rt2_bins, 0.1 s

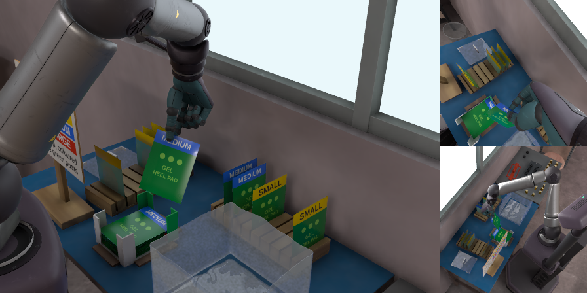R 432 163 218, -44 -18 -88, 69 55 -46, 0, tips 16 39 123, 16 54 124, 7 45 64, -10 42 58, -22 41 52. Base. Camera 51 -711 707, 43 77 -48, 87 -49 1

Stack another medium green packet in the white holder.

0 120 134 122 125 129 118 255 128 128 128 128 128 128 128 128 128 128 128 128 128 128 128 128 128 128
